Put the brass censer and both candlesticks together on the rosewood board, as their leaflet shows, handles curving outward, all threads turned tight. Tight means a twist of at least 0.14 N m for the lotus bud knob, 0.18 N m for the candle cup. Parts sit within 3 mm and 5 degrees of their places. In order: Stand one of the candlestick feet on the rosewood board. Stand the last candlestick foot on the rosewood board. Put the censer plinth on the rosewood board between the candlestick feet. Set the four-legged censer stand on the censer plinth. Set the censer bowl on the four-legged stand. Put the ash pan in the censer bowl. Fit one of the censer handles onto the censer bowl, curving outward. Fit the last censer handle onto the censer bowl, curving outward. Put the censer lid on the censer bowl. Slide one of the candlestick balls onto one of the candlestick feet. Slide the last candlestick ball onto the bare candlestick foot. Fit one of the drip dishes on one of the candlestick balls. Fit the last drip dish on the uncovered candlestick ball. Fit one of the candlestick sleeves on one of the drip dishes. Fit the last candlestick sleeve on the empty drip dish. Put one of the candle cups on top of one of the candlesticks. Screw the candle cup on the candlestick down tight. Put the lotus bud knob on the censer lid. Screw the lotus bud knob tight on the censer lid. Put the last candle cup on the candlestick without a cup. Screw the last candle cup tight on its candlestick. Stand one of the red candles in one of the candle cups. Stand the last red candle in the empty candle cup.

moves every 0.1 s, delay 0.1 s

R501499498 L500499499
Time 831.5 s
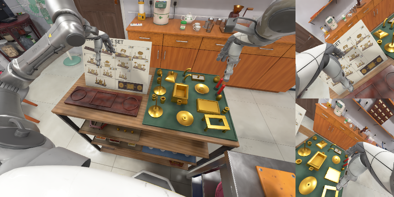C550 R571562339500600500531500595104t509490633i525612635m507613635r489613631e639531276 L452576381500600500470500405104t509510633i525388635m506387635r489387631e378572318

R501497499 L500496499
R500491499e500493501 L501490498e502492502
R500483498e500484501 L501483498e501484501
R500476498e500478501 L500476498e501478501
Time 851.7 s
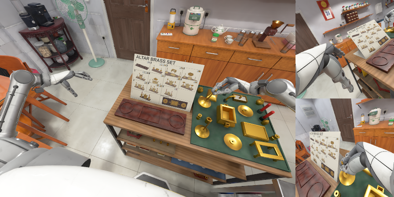C550 R595613357426567497496500600000t517541635i526554636m507557634r489546560e648580246 L409617370544589512445537426104t509510633i525388635m506387635r489387631e372610264

R500443499t501519493i498494497
R496444499t501519493e506471506
R490445499t501519493e504473508
R477452499t501519493e501480511
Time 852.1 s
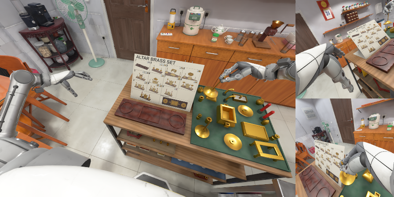C550 R593590357426568497496500600000t517541635i526553635m507557634r489546560e651569247 L409617370544589512445537426104t509510633i525388635m506387635r489387631e372610264

R463464499t501519493e498487514
R452478499t501519493
R447489500t501519493
R445497499t501519493m499496498
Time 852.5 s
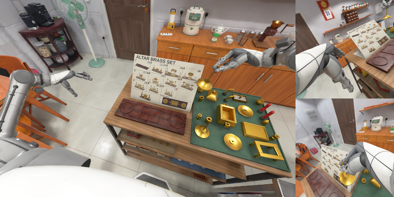C550 R574577358426568497496501600000t517541635i526553635m507557634r489546560e650562255 L409617370544589512445537426104t509510633i525388635m506387635r489387631e373610264

R445498499t501520493i498495498
R445498499t501520493
R445498499t501520493
R445498498t501520493
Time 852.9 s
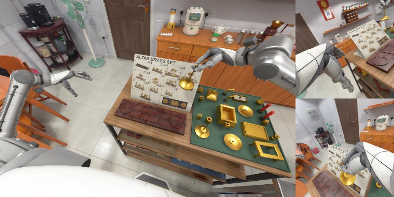C550 R553577358426568497496501600000t517541635i526553635m506557634r489546560e646566264 L409617370544589512445537426104t509510633i525388635m506387635r489387631e373610264

R446498498t501520492
R446498498t501520492
R445498498t500520492
R445498499t500520492
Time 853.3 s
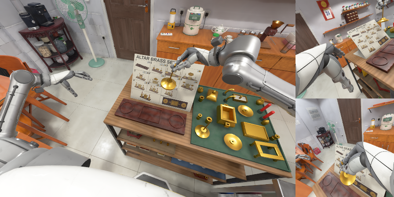C550 R530576358426568497496501600000t517541635i526553635m506557634r489546560e635572278 L410617370544589512445537426104t509510633i525388635m506387635r489387631e373610264

R446499499t500520493
R446498499t500520492
R446498498t500520492e458508530
R446498498501501501500t500520492e456506528
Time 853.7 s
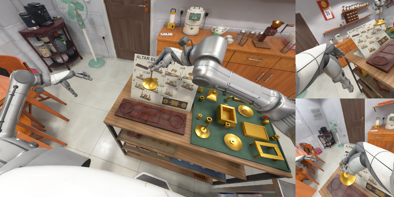C550 R503576359426568497496501600000t517541635i526553635m506557634r489546560e615578296 L410617370544589512445537426104t509510633i525388635m506387635r489387631e373610263

R446499498t500520492e455505525
R448502499t500520492e453506522
R451509498t500520492e456510516
R459518498t500520492e463515509
